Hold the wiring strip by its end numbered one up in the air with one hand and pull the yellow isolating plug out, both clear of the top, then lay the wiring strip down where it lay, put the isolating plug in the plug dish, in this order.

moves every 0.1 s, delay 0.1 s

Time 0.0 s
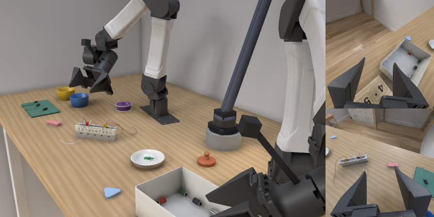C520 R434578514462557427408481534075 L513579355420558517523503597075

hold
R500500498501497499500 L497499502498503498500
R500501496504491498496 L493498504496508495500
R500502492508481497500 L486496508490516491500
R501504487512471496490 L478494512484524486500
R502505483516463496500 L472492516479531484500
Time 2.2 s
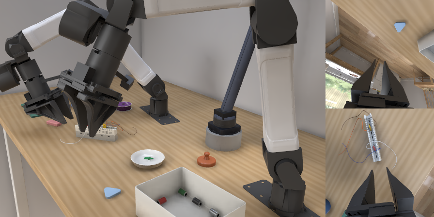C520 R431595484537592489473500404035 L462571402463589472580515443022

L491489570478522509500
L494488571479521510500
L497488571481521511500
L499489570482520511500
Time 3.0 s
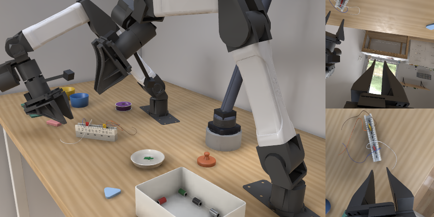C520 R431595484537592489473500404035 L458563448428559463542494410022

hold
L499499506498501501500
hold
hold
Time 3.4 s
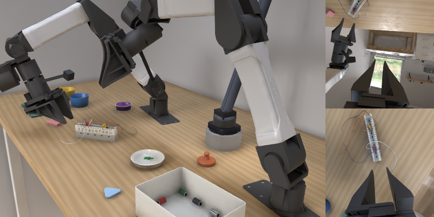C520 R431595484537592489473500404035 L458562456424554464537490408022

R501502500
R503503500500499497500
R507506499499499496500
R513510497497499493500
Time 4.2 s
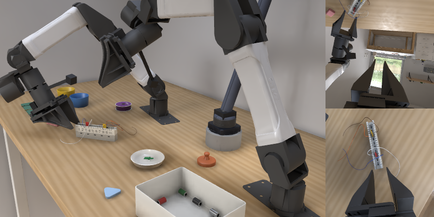C520 R437600483547587486474498403035 L458562456424554464537491408022

R511510497497500494500
R506505498498500496500
R504503499
hold
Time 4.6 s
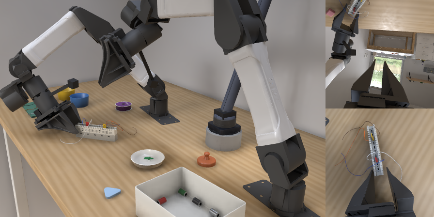C520 R440603482552584483474496404035 L458562456424554464537491408022

R503502499500499499465
hold
hold
hold
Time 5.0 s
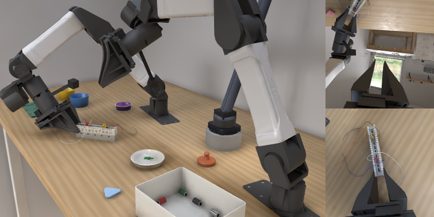C520 R440603482552584483474497403019 L458562456424554464537491408022

hold
R501497500
R502492499499501499500
R503484496497505499500
R504476492494511499500
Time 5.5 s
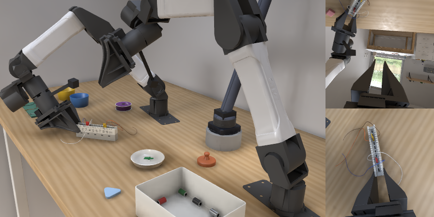C520 R440602482553583483473497404019 L458562456424554464537491408022

R504474490492516499500
R504476489490520499500
R504480489490521499500 L499502498
R505482489490520500500 L497503496498501500500
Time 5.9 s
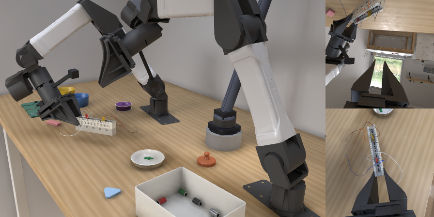C520 R441595479548581466457488411019 L458562456424554464537491408022

R504483489490520502500 L496504494496502499500
R503483489490520503500 L495505490495502499500
R503483489490521504500 L494503488496502500500
R503483489490521504500 L494502488496502500500
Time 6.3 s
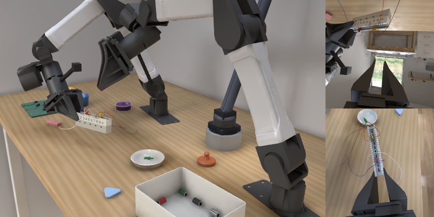C520 R442590476536577448438478425019 L457564454424553463535486407022

R502483490490521505500 L495501490497502500500
R502483490491520506500 L496500493498502500500
R502483491491520507500
R501483492492520507500
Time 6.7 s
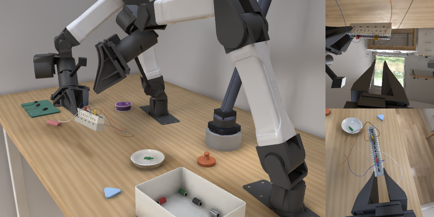C520 R443585472517574434424467444019 L455565451423552463533483407022

R501484492493520508500
R502485491494518508500
R502488492495514507500
R501491495496510505500
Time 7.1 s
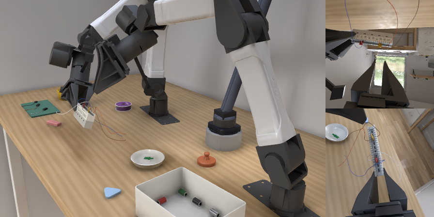C520 R443580470494569428417456464019 L455565451423552463533482407022

R500494497
hold
R500497498499501501500
hold
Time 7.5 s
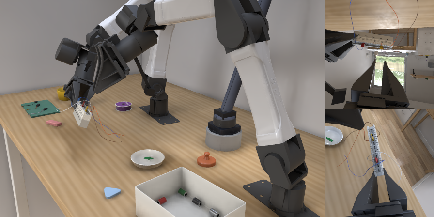C520 R443579469488568428416454471019 L455565451423552463533482407022

hold
R500497499
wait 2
L498502498501500500500
L496506496502499499500
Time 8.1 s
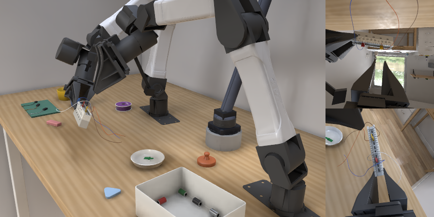C520 R443579469487568428416453471019 L455565451423552463533482407022

L493512494504499498500
L490517492506499497500
L489520492505499497500
L489518492504499498500
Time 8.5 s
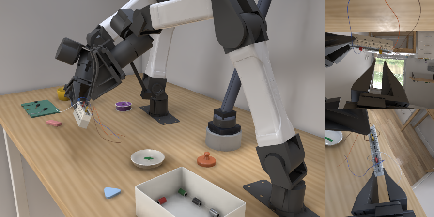C520 R443579469487568428416454471019 L453570448425556464533485407022

L490515495
L491514496
L494512497
L496510498
